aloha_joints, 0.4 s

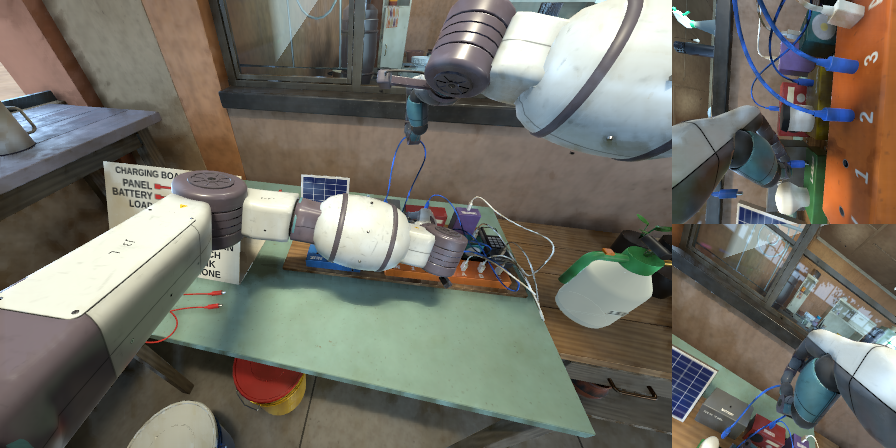R joints 127 42 -83 113 48 -81 73, 798 -81 369, 29 -1 -96, 96 -1 29, 0, tips 24 49 134, 28 65 136, 9 56 79. L joints 107 12 -101 97 9 -92 48, 800 -97 88, 53 58 -62, -82 54 -19, 0, tips 21 -48 154, 25 -68 155, 9 -56 78. Torso joints 407. Base. Camera 230 12 586, 75 10 -66, 14 -99 0
[1.872, 0.211, -1.766, 1.696, 0.159, -1.598, 0.840, 0.00, 0.021, -0.048, 0.154, 0.025, -0.068, 0.155, 0.009, -0.056, 0.078, 2.209, 0.731, -1.454, 1.974, 0.833, -1.420, 1.268, 0.00, 0.024, 0.049, 0.134, 0.028, 0.065, 0.136, 0.009, 0.056, 0.079, 0.407, 0.000, 0.000, 0.000]

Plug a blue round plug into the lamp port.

[1.858, 0.213, -1.774, 1.703, 0.126, -1.601, 0.867, 0.00, 0.022, -0.058, 0.150, 0.026, -0.058, 0.152, 0.009, -0.056, 0.078, 2.208, 0.730, -1.454, 1.972, 0.833, -1.419, 1.268, 0.00, 0.024, 0.054, 0.132, 0.028, 0.060, 0.133, 0.009, 0.055, 0.079, 0.407, 0.000, 0.000, 0.000]
